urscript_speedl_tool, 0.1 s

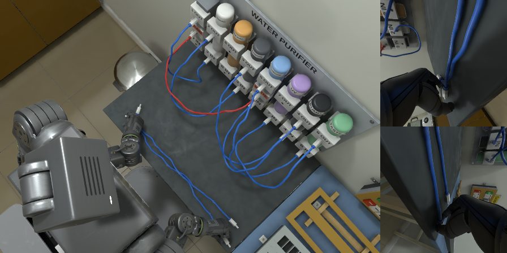R 120 1274 -66, 40 67 -62, 84 0 55, 3, tips 13 27 104, 13 50 105, 6 37 54, -8 34 48, -18 35 43. L -236 1275 363, -58 67 47, -64 -1 -77, 18, tips 13 -18 104, 12 -61 106, 6 -37 63, -8 -34 55, -18 -33 50. Base. Camera 1286, 0 97 26, 100 0 0

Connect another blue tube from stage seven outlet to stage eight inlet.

speedl(in_tool([0.015, 0.003, -0.017, 0.00, 0.00, 0.00]), a=5) # right
rq_move(255) # right
set_thumb([0.000, 0.000, 0.000]) # right
set_index([0.000, 0.000, 0.000]) # right
set_middle([0.000, 0.000, 0.000]) # right
set_ring([0.000, 0.000, 0.000]) # right
set_little([0.000, 0.000, 0.000]) # right
speedl(in_tool([0.005, -0.007, -0.006, 0.07, -0.01, 0.05]), a=5) # left
rq_move(231) # left
set_thumb([0.010, -0.053, -0.010]) # left
set_index([0.012, 0.046, -0.012]) # left
set_middle([0.005, 0.000, -0.027]) # left
set_ring([0.000, 0.000, -0.024]) # left
set_little([0.000, 0.000, 0.000]) # left
set_base([0.000, 0.000, 0.00])
